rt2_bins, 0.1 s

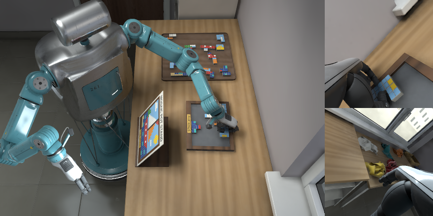R 474 -330 230, 0 0 -100, 100 0 0, 96, tips 15 -12 123, 21 106 124, 4 106 125. L 632 364 21, -2 -1 -100, -71 -70 2, 9, tips 18 -30 107, 18 -63 108, 7 -45 62. Base. Camera 1015 -354 1299, -45 36 -82, 65 76 -2

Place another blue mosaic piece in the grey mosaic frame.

0 128 128 128 128 128 128 0 128 128 128 128 128 128 128 128 128 128 129 127 128 128 128 255 128 128 128 128 128 128 128 128 128 128 128 128
